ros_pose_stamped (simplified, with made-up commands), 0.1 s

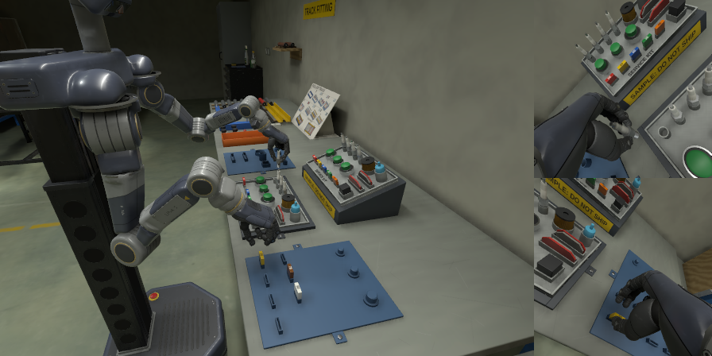R 381 -297 68, 0 0 -100, 100 -1 0, 21, tips 15 29 124, 24 65 126, 6 65 125, -10 40 66, -21 39 59. L 550 148 88, 0 0 -100, -97 22 0, 9, tips 14 -33 124, 24 -59 125, 7 -55 124, -10 -43 56, -22 -42 51. Base. Camera 286 -843 544, 19 86 -47, 98 -22 -1
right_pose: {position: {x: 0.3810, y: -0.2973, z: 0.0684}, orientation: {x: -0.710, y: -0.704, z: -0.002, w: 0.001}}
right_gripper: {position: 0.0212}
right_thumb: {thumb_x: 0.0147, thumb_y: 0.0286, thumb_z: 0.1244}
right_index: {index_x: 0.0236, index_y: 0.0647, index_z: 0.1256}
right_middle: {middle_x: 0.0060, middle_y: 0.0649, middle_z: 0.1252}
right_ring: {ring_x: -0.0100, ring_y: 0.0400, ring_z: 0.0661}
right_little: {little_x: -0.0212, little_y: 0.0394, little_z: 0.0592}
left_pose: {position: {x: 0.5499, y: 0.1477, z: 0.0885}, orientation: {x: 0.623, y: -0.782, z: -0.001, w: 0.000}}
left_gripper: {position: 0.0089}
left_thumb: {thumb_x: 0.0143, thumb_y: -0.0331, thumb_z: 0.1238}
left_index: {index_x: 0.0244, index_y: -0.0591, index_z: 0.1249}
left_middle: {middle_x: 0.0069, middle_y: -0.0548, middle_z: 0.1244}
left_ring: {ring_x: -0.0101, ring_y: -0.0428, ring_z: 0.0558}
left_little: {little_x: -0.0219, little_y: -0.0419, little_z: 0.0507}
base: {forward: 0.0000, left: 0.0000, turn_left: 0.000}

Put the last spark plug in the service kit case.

right_pose: {position: {x: 0.3800, y: -0.3145, z: 0.0623}, orientation: {x: -0.708, y: -0.706, z: -0.002, w: 0.001}}
right_gripper: {position: 0.0213}
right_thumb: {thumb_x: 0.0148, thumb_y: 0.0281, thumb_z: 0.1243}
right_index: {index_x: 0.0234, index_y: 0.0652, index_z: 0.1256}
right_middle: {middle_x: 0.0060, middle_y: 0.0650, middle_z: 0.1252}
right_ring: {ring_x: -0.0101, ring_y: 0.0399, ring_z: 0.0661}
right_little: {little_x: -0.0209, little_y: 0.0395, little_z: 0.0592}
left_pose: {position: {x: 0.5329, y: 0.1150, z: 0.0821}, orientation: {x: 0.623, y: -0.782, z: -0.001, w: 0.002}}
left_gripper: {position: 0.0000}
left_thumb: {thumb_x: 0.0160, thumb_y: -0.0475, thumb_z: 0.1193}
left_index: {index_x: 0.0221, index_y: -0.0500, index_z: 0.1214}
left_middle: {middle_x: 0.0058, middle_y: -0.0493, middle_z: 0.1219}
left_ring: {ring_x: -0.0102, ring_y: -0.0425, ring_z: 0.0559}
left_little: {little_x: -0.0214, little_y: -0.0415, little_z: 0.0510}
